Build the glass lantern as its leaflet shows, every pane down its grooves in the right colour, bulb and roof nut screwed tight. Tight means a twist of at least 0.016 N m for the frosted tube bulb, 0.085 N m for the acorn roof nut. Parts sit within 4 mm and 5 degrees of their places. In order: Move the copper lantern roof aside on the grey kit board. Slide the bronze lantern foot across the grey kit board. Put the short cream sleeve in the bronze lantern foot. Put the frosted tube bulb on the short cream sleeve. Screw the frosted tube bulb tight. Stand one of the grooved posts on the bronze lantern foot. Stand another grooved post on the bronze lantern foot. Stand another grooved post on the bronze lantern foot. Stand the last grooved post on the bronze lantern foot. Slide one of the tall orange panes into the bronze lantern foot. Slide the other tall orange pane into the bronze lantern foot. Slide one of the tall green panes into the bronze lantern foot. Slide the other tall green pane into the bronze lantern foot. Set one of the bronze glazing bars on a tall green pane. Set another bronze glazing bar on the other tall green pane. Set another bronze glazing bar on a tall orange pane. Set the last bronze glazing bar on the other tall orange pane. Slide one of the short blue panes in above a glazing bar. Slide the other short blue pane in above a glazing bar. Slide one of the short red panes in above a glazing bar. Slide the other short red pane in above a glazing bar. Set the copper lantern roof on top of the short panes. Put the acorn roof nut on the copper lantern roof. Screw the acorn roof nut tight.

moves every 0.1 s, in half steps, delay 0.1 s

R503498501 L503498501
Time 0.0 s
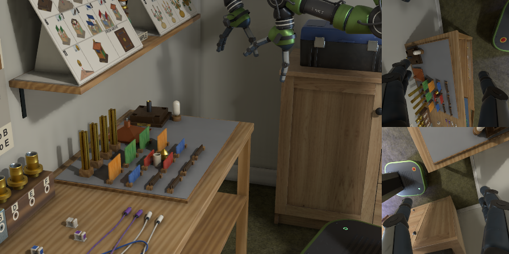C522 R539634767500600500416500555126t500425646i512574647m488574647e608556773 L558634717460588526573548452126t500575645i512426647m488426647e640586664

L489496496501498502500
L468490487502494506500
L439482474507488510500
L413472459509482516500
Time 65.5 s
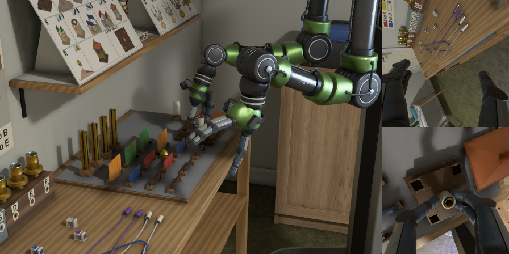C522 R504681709500596526559479578025t500479645i512522646m488521646e599621725 L511646562437571469564571531126t500575645i512426647m488426647e606621616

R502498499
R501488497t500499500
R502476495t500498500i500502500m500502500
R501466493t500497500
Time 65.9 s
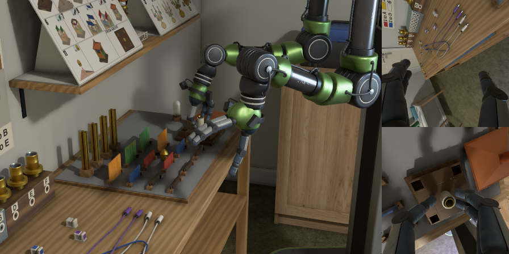C522 R504681709500596526559479578033t500474645i512525646m488525646e599620725 L511646562437571469564571531126t500575645i512426647m488426647e606621616

R502462490t500498500m500502500
R501470493
R502482495
R502492499
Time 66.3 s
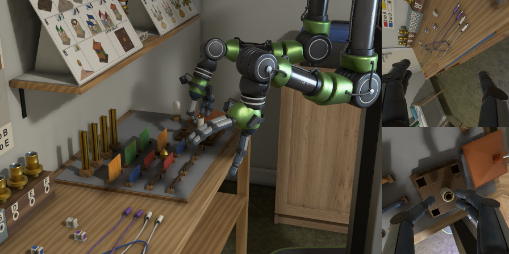C522 R504676708500596526559479578037t500472645i512527647m488527646e598620725 L511646562437571469564571531126t500575645i512426647m488426647e606620616

hold
hold
hold
R502498499 L503496501
R502490499e497490499 L503488501e500490500
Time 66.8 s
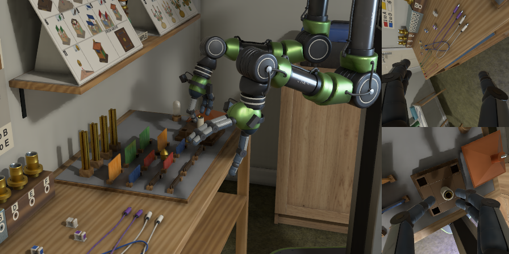C522 R504675707500596526559479578037t500472645i512527647m488527646e598620725 L511646562437571469564571531126t500575645i512426647m488426647e606621616

R502476499e497476499 L503476501e500476500
R501458502e497460499 L503458501e500460500
R501444502e497450499 L503444501e497450499
R503434501e497446499 L503434501e495446498
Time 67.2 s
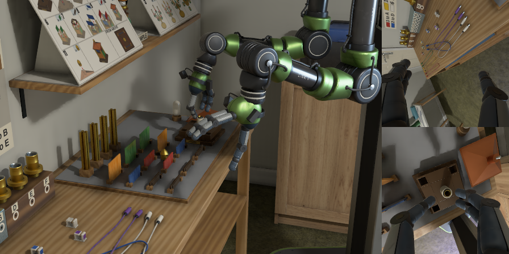C522 R503670707500596526559479578037t500472645i512527647m488527646e598617725 L511641562437571469564571531126t500575645i512426647m488426647e606617616

R503436501e498446501 L500436500e497446497
R503442501e498446501 L500442500e497446499
R503444501e497446499 L501444502e497446499
R501446502e497446499 L503444501e500446500
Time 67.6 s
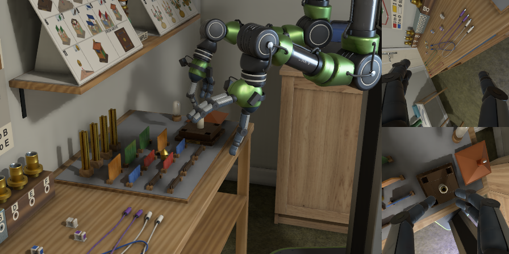C522 R504660707500596526559479578037t500472645i512527647m488527646e598608725 L511631562437571469564571531126t500575645i512426647m488426647e605608616

R501446502e497446499 L503446501e500446500
R503448501e497446499 L503446501e500446500
R502446499e498446501 L503446501e500446500
R502446499e498446501 L503446501e500446500
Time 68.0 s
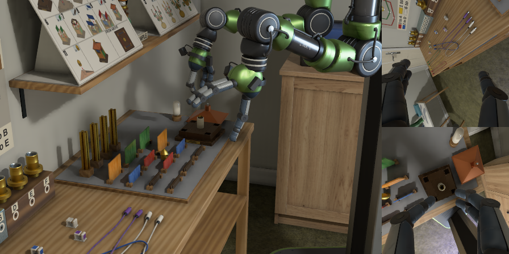C522 R503651707500596526559479578037t500472645i512527647m488527646e598599725 L511622562437571469564571531126t500575645i512426647m488426647e605599616

R503450501e498446501 L503450501e500446500
R503460501e500448500 L503460501e503448501
R503476501 Le503464501
hold
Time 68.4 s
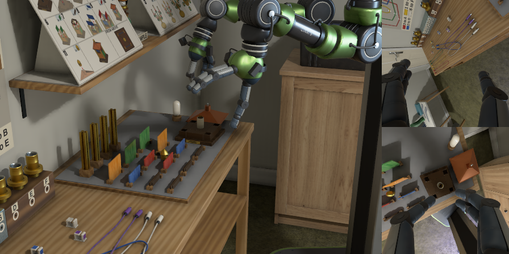C522 R503643707500596526559479578037t500472645i512527647m488527646e598590725 L511614562437571469564570531126t500575645i512426647m488426647e606590616

hold
hold
R498504510501472497500
R495512519502440495500
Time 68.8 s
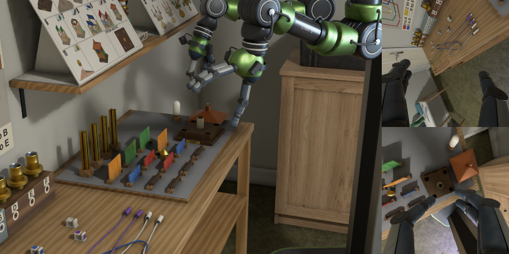C522 R504642707500596526558479579037t500472645i512527647m488527646e598588725 L511614562437571469564570531126t500575645i512426647m488426647e606588616

R491520530504408494500
R487524536504386494500
R485528541506376493500
R483528542507370495500
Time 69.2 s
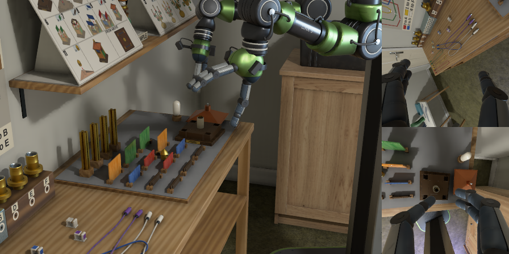C522 R502646712490596527510474596037t500472645i512527647m488527646e596588725 L511614562437571469564571531126t500575645i512426647m488426647e606588616

R483530542507370497500
R483530542508368499500
R486530543508368499500
R486528543509368501500
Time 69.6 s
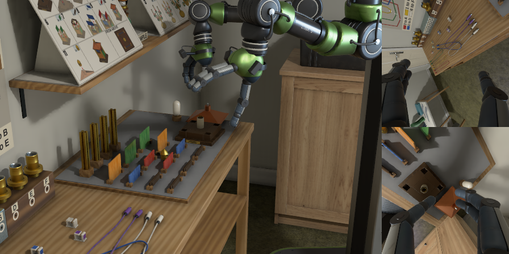C522 R498651720474595517441470575037t500472645i512527647m488527646e589587725 L511614562437571469564571531126t500575645i512426647m488426647e606588616

R486528543508370499500
R483528542508370499500
R483526542507370495500
R483524542508370492500
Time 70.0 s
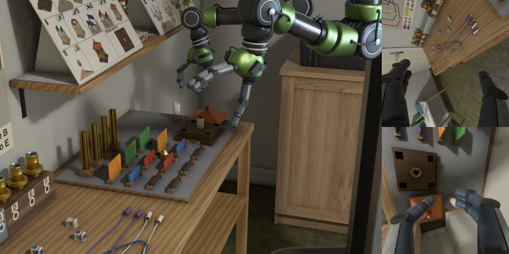C522 R495656727468595498406468512037t500472645i512527647m488527646e583586726 L511614562437571469564571531126t500575645i512426647m488426647e606588616

R483522542510370489500
R483522542514370487500
R483522540518370490500
R483522540518368492500 L502498499
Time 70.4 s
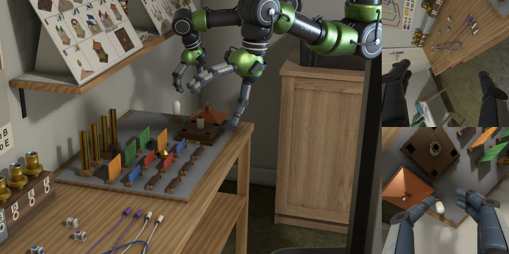C522 R492661734481597483423475442037t500472645i512527647m488527646e574584727 L511614562437571469564571531126t500575645i512426647m488426647e606588616

R484522538520368496500
R484520538522370499500
R484522538521370504500
R482522538518370507500 L503498501
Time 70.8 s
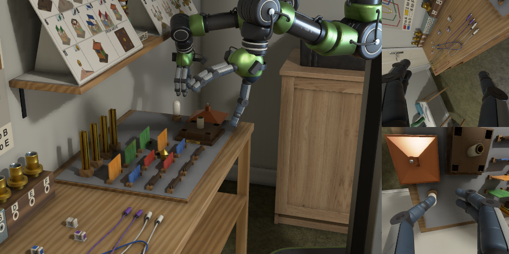C522 R489665740497599486485485402037t500472645i512527647m488527646e571583727 L511614562437571469564571531126t500575645i512426647m488426647e606588616

R478526540517370508500
R475528539514376507500
R477530532511400504500
R478528525505428502500
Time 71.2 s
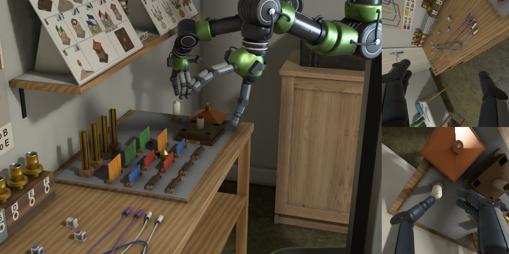C522 R486669747503600494555494417037t500472645i512527647m488527646e575584728 L511613562437571469564571531126t500575645i512426647m488426647e606588616

R484520513503460501500
hold
hold
hold
